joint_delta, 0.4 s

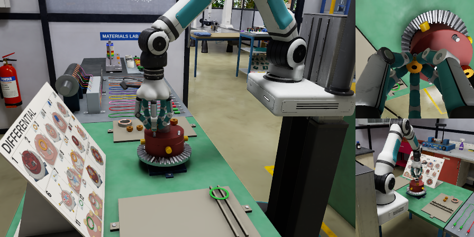R joints -26 32 97 0 52 -171, 565 245 158, 0 0 -100, -96 -29 0, 22, tips 0 -19 146, 17 -6 146, 11 15 146, -11 16 146, -19 -6 146. Torso joints 693. Base. Camera 565 1079 513, -8 -92 -37, -100 8 2

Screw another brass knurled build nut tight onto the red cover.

R502502502500496499485t500506497i492503495m494493496r506494495l510502495 B500500500
